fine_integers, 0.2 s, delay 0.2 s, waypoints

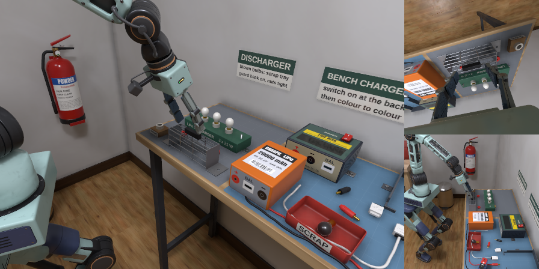R 472 27 120, 39 16 -91, -37 93 0, 76. Base. Camera 271 -541 417, 34 80 -49, 92 -38 3
47245,2675,11961,-5180,26652,1157,7630,0,0,0

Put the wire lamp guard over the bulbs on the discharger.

48111,3168,9571,-5190,26666,1160,7633,-54,7,0
